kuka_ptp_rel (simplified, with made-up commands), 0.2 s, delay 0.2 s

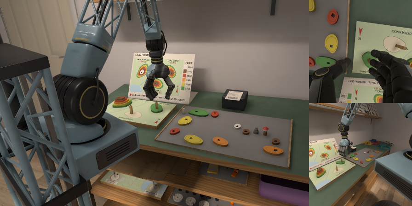R joints -13 35 14 113 -15 34 -77, 612 249 137, 1 0 -100, -40 92 0, 54, tips 0 -40 176, 30 38 178, 0 38 178, -30 38 178. Torso joints 565. Base. Camera -219 -661 661, 59 69 -42, 73 -68 -9

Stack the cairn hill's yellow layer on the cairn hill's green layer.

PTP_REL {A1 0.21, A2 -1.95, A3 -4.07, A4 3.65, A5 4.04, A6 -2.52, A7 9.80}
GRIP(54.8)
